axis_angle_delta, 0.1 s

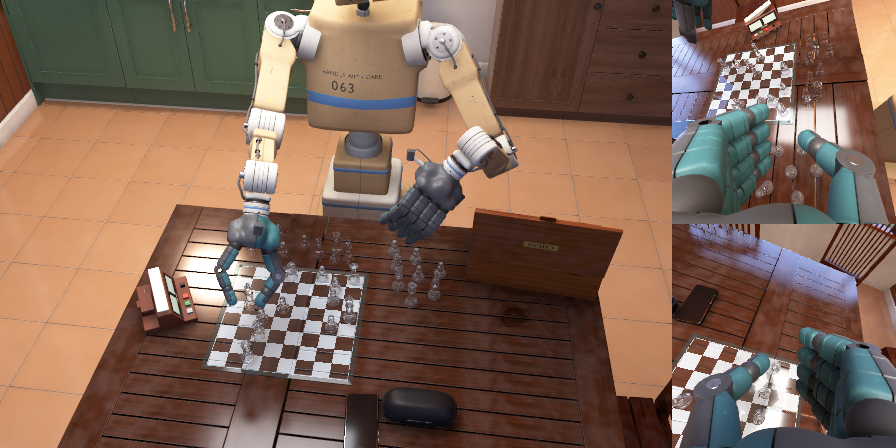R 905 -158 196, 71 -3 -70, 19 -95 23, 40, tips 0 -35 181, 43 31 184, 14 31 184, -14 31 184, -43 31 184. L 592 162 181, 24 -64 -73, -97 -10 -23, 39, tips 0 34 180, 43 -31 184, 14 -31 184, -14 -31 184, -43 -31 184. Camera 1947 221 1353, -74 -12 -66, -14 99 -2

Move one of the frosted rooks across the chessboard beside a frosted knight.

right position: 0.0 0.0 -0.9; gripper: 4.0; thumb: 0.0 0.0 0.0; index: 0.0 0.0 0.0; middle: 0.0 0.0 0.0; ring: 0.0 0.0 0.0; little: 0.0 0.0 0.0
left position: -0.1 0.0 0.1; gripper: 4.0; thumb: 0.0 0.0 0.1; index: 0.0 0.0 0.0; middle: 0.0 0.0 0.0; ring: 0.0 0.0 0.0; little: 0.0 0.0 0.0
